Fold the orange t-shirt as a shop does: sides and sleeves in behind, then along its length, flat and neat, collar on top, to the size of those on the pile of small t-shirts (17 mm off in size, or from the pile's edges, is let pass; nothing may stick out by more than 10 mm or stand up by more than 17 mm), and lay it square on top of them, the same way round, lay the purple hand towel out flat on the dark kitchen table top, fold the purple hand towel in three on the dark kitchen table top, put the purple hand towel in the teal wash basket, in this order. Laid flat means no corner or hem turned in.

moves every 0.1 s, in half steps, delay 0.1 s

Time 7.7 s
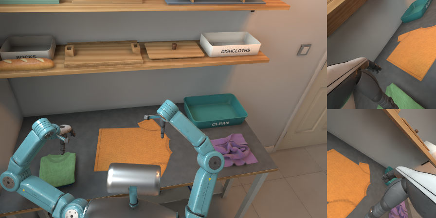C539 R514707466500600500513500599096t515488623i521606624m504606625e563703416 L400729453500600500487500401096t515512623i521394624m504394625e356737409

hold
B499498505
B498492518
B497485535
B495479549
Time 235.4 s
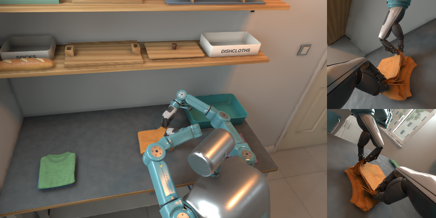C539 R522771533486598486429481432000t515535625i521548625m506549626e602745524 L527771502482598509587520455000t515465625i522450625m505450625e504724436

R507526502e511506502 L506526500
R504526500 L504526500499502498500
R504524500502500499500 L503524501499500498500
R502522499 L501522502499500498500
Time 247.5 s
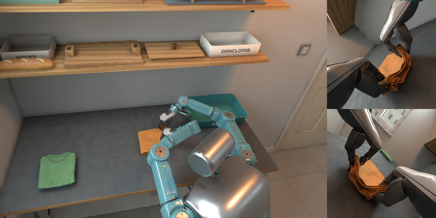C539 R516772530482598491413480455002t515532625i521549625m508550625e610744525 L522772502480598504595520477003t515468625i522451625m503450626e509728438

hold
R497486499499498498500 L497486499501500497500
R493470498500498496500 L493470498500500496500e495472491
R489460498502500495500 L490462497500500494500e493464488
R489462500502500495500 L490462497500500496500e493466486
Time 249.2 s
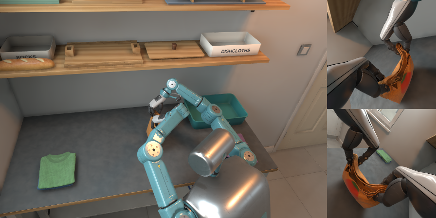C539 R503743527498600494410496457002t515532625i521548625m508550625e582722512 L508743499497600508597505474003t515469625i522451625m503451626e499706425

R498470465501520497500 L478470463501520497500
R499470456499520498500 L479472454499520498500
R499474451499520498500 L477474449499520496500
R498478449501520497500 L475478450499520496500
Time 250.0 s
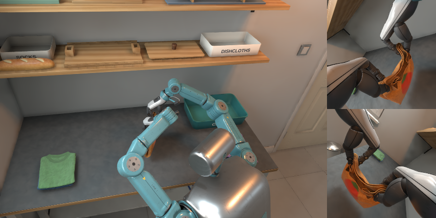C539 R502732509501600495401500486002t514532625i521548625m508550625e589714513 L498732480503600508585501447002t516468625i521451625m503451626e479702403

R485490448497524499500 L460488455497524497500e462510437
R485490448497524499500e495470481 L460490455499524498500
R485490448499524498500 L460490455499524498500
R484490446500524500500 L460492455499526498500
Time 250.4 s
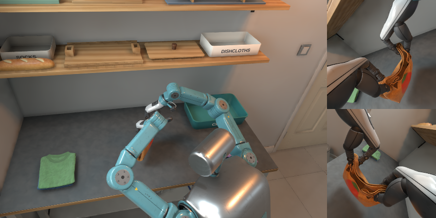C539 R499730498501600494400502504002t514532625i521548625m508550626e589709510 L490730470506600506574500433002t517468625i521451625m503451626e471705390

R486492445500524500500 L461492457499526498500
R487492447499524498500 L461494459497524499500
R487492447499524498500 L466492459497522499500
R489494447499524498500 L468494461499524498500
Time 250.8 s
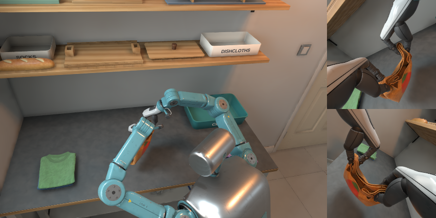C539 R496728486501600493402502522002t514532625i521547625m508550626e586703504 L482728461508600504560499420002t517468625i521451625m503451626e465710378

R491494448497524499500t506537483 L473494461499524498500
R492494450500522500500e485470461 L475494460500524500500
R494494449500522500500 L478494463500522500500
R496492448500522500500 L480494463499522498500t502461482
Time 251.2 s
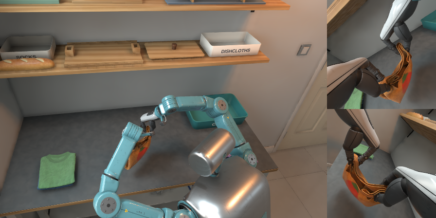C539 R494727474500600493409503541002t513532625i521547625m509550626e581696494 L475727451509600502543498410002t518468625i521451625m503451626e461716367

R497494450499522498500 L481496465497522499500
R497494450499522498500 L481496466498522501500
R497496452498520501500e476496469 L482496468498520501500e496508472
R498496454498520501500e476498469 L484496469499520498500
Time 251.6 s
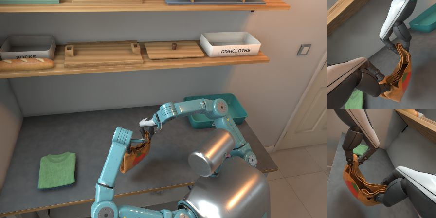C539 R493725463500600492417504555002t513532625i521547625m509550626e577693486 L471726443510600500528497404002t518468625i521451625m503452626e461719361

R499498456500520500500 L485496471499520498500
R498496454500520500500 L485496471500520500500
R499496456499518498500 L488496473500518500500
R499496458499518498500 L490496474498518501500
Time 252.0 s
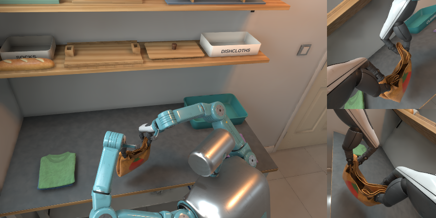C539 R493725453498600492426504567002t513532624i521547625m509550626e573691477 L468725437510599499514497401002t519468625i521450625m503452625e460722358

R499496458500518500500 L488498474498518501500
R500498460500516500500 L491498476500518500500
R501498461500516500500 L492498477499516498500
R502498465500514500500 L493498481497514499500
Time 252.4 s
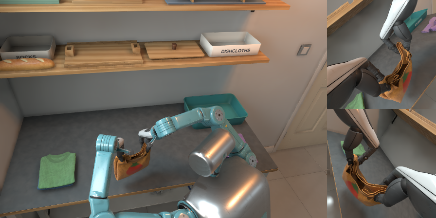C539 R493724444498600492435505576002t512532624i521547624m509551626e570690468 L466724431510599497500497400002t519468625i521450625m503452625e460723355

R502500478500508500500 L498500488500510500500
R501500491
L500500500
hold
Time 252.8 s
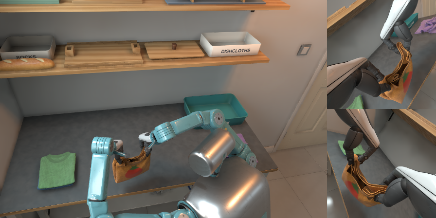C539 R493724440497600492439505579002t512532624i521547624m509551626e569690465 L465724429510599497495497400002t519468625i521450625m503452625e460724355

hold
hold
R501498502
hold
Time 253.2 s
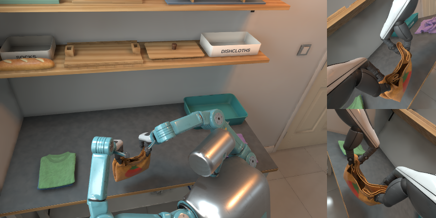C539 R493724440497600492439505579002t512532624i521547624m509551626e569690465 L465724429510599497495497400002t519468625i521450625m503452625e460724355

R500498500 L500498500
hold
hold
hold
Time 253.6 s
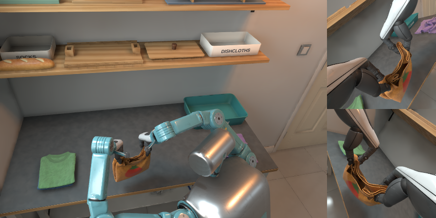C539 R493724440497600492439505579002t512532624i521547624m509551626e569690465 L465724429510599496495497400002t519468625i521450625m503452625e460724355

hold
hold
hold
hold
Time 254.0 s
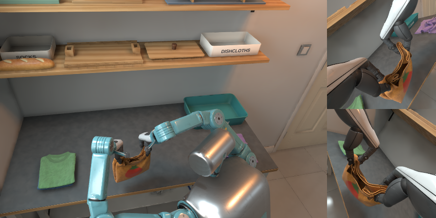C539 R493724440497600492439505579002t512532624i521547624m509551626e569690465 L465724429510599496495497400002t519468625i521450625m503452625e460724355

hold
hold
hold
hold
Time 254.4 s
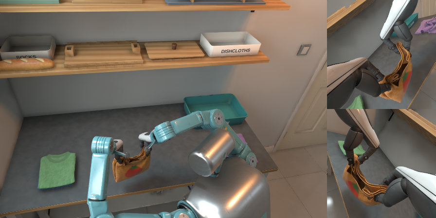C539 R493724440497600492439505579002t512532624i521547624m509551626e569690465 L465724429510599496495497400002t519468625i521450625m503452625e460724355

hold
B501503500
B504509498
B509517496
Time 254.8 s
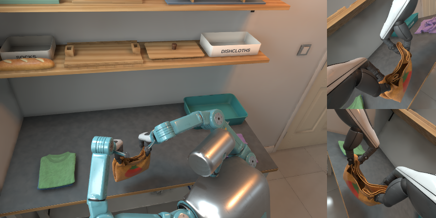C539 R492723440497600492439505579002t512532624i521547624m509551626e569690465 L465724429510599496495497400002t519468625i521450625m503452625e460724355

L497502499 B514525495
B519533494
B522540493
B525546491
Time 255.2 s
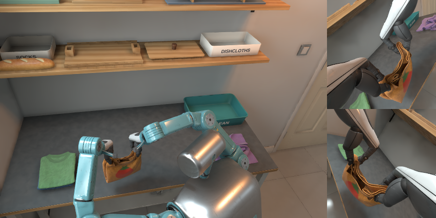C539 R477724438497600492441505580002t512532624i521547624m509551626e554690461 L449724428510599496493497400002t519468625i521450625m503452625e442724353

B528551490
B530554489
B532557489
B532558489
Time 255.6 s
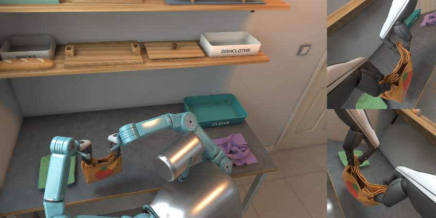C539 R456724436497600492443505582001t512532624i521547624m509551626e536690457 L428724426510599496490497401002t519468625i521450625m503452625e422724352

B532558489
B532557489
B530554489
B528550490
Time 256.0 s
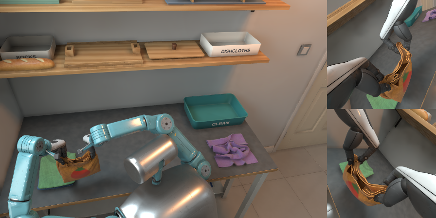C539 R426724434497600492446505584001t512532624i521547624m509551626e504690452 L397724425510599496486497401001t519468625i521450626m503452625e386724352

Rt507537483 B525546491
B522540492
B519534494
B515526495
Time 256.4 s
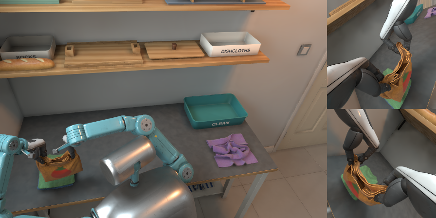C539 R407724433497600492448505585001t512532624i521547624m509551626e485690449 L378724425509599495484497401001t519468625i521450626m503452625e365724352

B510518496
B505510498
hold
hold
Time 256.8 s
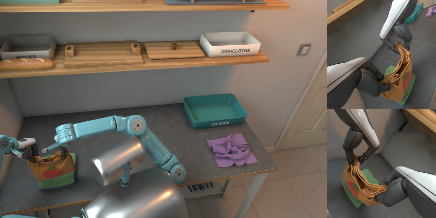C539 R401724433497600492449505586001t512532624i521547624m509551626e480690448 L373724425509599495483497402001t519468625i521450626m503452625e359724352

hold
hold
hold
hold
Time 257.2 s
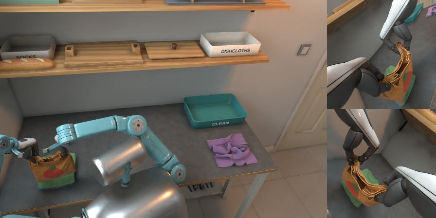C539 R402724433497600492449505586001t512532624i521547624m509551626e480690448 L373724425509599495483497402001t519468625i521450626m503452625e359724352

hold
hold
hold
hold
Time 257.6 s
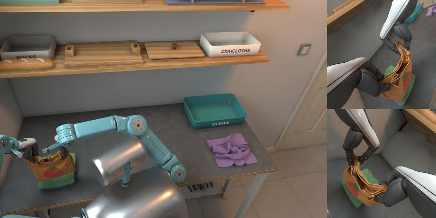C539 R402724433497600492449505586001t512532624i521547624m509551626e480690448 L373724425509599495483497402001t519468625i521450626m503452625e359724352

hold
R496506500 L496506500498500501500
R491512499497500499500 L493510498496500500500
R489516500495500498500 L489514498495500498500
